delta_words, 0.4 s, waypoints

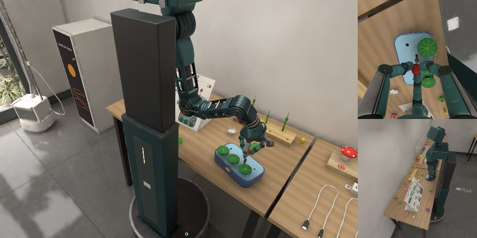R 299 704 700, 0 100 0, -100 0 3, 15, tips 0 -18 151, 11 6 151, -14 8 151. Base. Camera 845, 1 61 80, 100 -1 0

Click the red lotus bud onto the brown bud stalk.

R left 2 down 13 close 14t500519490i479487486m525486483 B500500500
